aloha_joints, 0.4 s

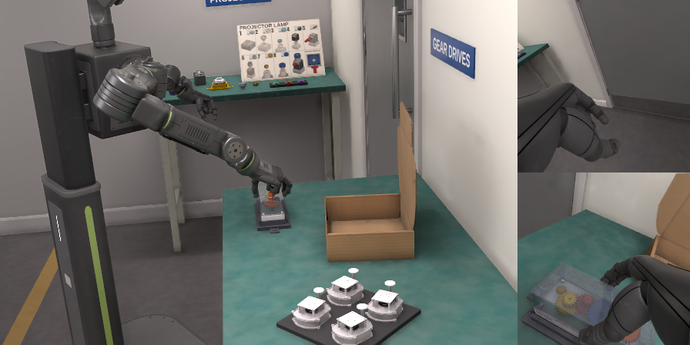R joints 77 132 -115 126 -103 14 -146, 248 -480 69, 20 33 -92, 86 -51 1, 60, tips 13 1 104, 19 74 105, 6 74 105, -8 36 47, -18 35 42. L joints 35 65 -48 126 42 -60 77, 483 200 102, 7 -40 -91, -98 -18 1, 13, tips 13 -21 105, 13 -58 105, 5 -37 62, -9 -34 55, -18 -33 50. Torso joints 701. Base. Camera -715 -1881 708, 52 79 -32, 82 -57 -7
[0.610, 1.126, -0.831, 2.196, 0.725, -1.042, 1.346, 0.16, 0.013, -0.021, 0.105, 0.013, -0.058, 0.105, 0.005, -0.037, 0.062, -0.009, -0.034, 0.055, -0.018, -0.033, 0.050, 1.338, 2.312, -2.007, 2.205, -1.804, 0.239, -2.556, 0.75, 0.013, 0.001, 0.104, 0.019, 0.074, 0.105, 0.006, 0.074, 0.105, -0.008, 0.036, 0.047, -0.018, 0.035, 0.042, 0.701, 0.000, 0.000, 0.000]

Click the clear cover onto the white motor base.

[0.605, 1.125, -0.833, 2.194, 0.718, -1.038, 1.347, 0.17, 0.013, -0.021, 0.104, 0.013, -0.057, 0.105, 0.005, -0.037, 0.062, -0.009, -0.034, 0.055, -0.018, -0.033, 0.050, 1.306, 2.423, -1.809, 2.218, -1.405, 0.385, -2.871, 1.00, 0.012, -0.010, 0.104, 0.020, 0.088, 0.105, 0.006, 0.089, 0.105, -0.008, 0.034, 0.053, -0.017, 0.033, 0.049, 0.703, 0.000, 0.000, 0.000]
